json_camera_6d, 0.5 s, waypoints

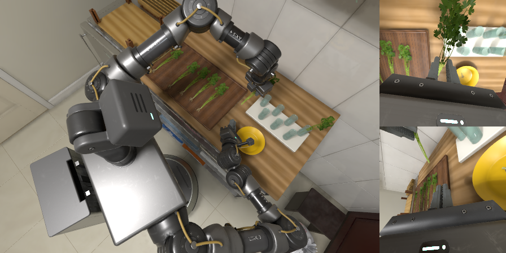R 202 -18 891, 23 -70 68, 61 65 46, 3. L 297 -159 853, 21 23 95, 54 78 -30, 18. Base. Camera 919, 0 -36 -93
{"right": {"position": [0.202, -0.018, 0.891], "rotation": [0.761, -0.306, -0.572, 0.607, 0.649, 0.460], "gripper": 0.003}, "left": {"position": [0.297, -0.159, 0.853], "rotation": [0.813, -0.580, -0.040, 0.543, 0.783, -0.304], "gripper": 0.018}, "base": [0.000, 0.000, 0.000]}

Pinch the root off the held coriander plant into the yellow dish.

{"right": {"position": [0.270, 0.021, 0.890], "rotation": [0.482, -0.686, -0.545, 0.829, 0.559, 0.029], "gripper": 0.005}, "left": {"position": [0.390, -0.123, 0.829], "rotation": [0.772, -0.365, -0.521, 0.190, 0.914, -0.358], "gripper": 0.016}, "base": [0.000, 0.000, 0.000]}
